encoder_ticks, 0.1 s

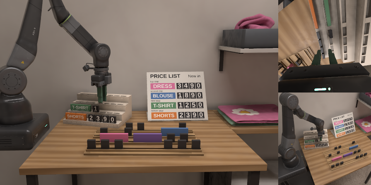R joints -26 29 107 1 44 -130, 428 110 928, 0 1 -100, 41 91 1, 24. Torso joints 465. Base. Camera 572 -1167 1225, 2 98 -20, 100 -3 -1
1751,2377,3266,2055,2548,566,24,465,0,0,2048

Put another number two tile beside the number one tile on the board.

1816,2389,3229,2048,2576,660,24,465,0,0,2048
